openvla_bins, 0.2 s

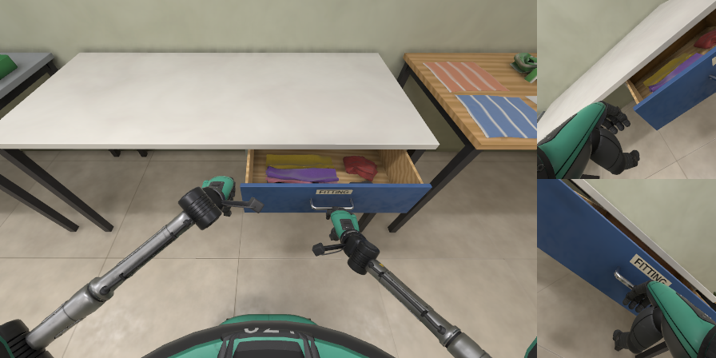R 211 160 754, 0 36 93, 0 -93 36, 46, tips 15 16 124, 21 78 125, 4 78 126, -12 78 122, -28 80 109. L -110 68 632, 0 53 85, 0 85 -53, 44, tips 15 -18 124, 21 -76 125, 4 -77 125, -12 -77 122, -28 -79 110. Base. Head 0 49. Camera 1360, 0 -61 -79

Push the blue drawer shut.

128 117 136 128 128 128 125 128 128 128 128 128 128 128 128 128 128 128 128 128 128 128 128 128 128 128 128 128 118 128 128 128 128 128 128 128 128 128 128 128 128 128 128 128 128 128 128 128 128
